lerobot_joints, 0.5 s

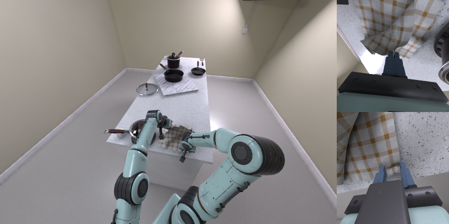R joints 2 -16 -36 144 -61 31 73, 163 -415 920, 12 -24 -96, -90 -44 0, 37. L joints -54 74 10 31 -9 64 -3, 325 -419 1018, 0 -50 -87, 87 43 -25, 2. Torso joints 332. Camera 10 -61 1623, 48 -54 -69, -75 -67 0
{"right_j1.pos": 1.5, "right_j2.pos": -15.7, "right_j3.pos": -35.7, "right_j4.pos": 143.6, "right_j5.pos": -61.1, "right_j6.pos": 31.1, "right_j7.pos": 72.6, "right_grip.pos": 40, "left_j1.pos": -54.1, "left_j2.pos": 74.3, "left_j3.pos": 10.3, "left_j4.pos": 31.3, "left_j5.pos": -8.7, "left_j6.pos": 64.1, "left_j7.pos": -2.9, "left_grip.pos": 2, "t1.pos": 332.3}

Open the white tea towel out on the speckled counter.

{"right_j1.pos": 2.0, "right_j2.pos": -15.1, "right_j3.pos": -36.2, "right_j4.pos": 144.2, "right_j5.pos": -62.4, "right_j6.pos": 29.4, "right_j7.pos": 73.1, "right_grip.pos": 29, "left_j1.pos": -54.1, "left_j2.pos": 74.3, "left_j3.pos": 10.3, "left_j4.pos": 31.3, "left_j5.pos": -8.7, "left_j6.pos": 64.1, "left_j7.pos": -2.9, "left_grip.pos": 4, "t1.pos": 332.2}
